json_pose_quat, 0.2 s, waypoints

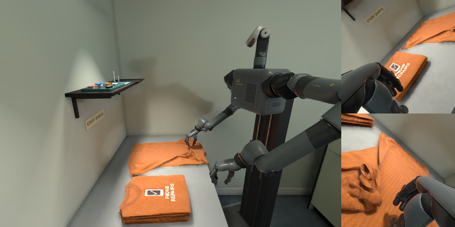R 312 -358 61, 1 1 -100, 98 -18 1, 24, tips 17 26 123, 25 68 124, 6 67 125, -14 67 121. L 420 252 203, 7 -6 -100, -80 59 -9, 28, tips 17 -24 124, 26 -69 125, 6 -69 125, -15 -69 121. Base. Camera 808 785 722, -26 -92 -29, -96 27 -2
{"right": {"position": [0.312, -0.358, 0.061], "rotation": [0.002, 0.767, 0.642, 0.007], "gripper": 0.024, "thumb": [0.017, 0.026, 0.123], "index": [0.025, 0.068, 0.124], "middle": [0.006, 0.067, 0.125], "ring": [-0.014, 0.067, 0.121]}, "left": {"position": [0.420, 0.252, 0.203], "rotation": [0.017, -0.450, 0.892, -0.040], "gripper": 0.028, "thumb": [0.017, -0.024, 0.124], "index": [0.026, -0.069, 0.125], "middle": [0.006, -0.069, 0.125], "ring": [-0.015, -0.069, 0.121]}, "base": [0.000, 0.000, 0.000]}

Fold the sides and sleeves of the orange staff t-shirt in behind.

{"right": {"position": [0.309, -0.367, 0.077], "rotation": [0.002, 0.778, 0.628, 0.007], "thumb": [0.017, 0.027, 0.123], "middle": [0.006, 0.068, 0.124], "ring": [-0.015, 0.067, 0.121]}, "left": {"thumb": [0.016, -0.024, 0.123], "index": [0.025, -0.069, 0.124], "ring": [-0.014, -0.069, 0.121]}}
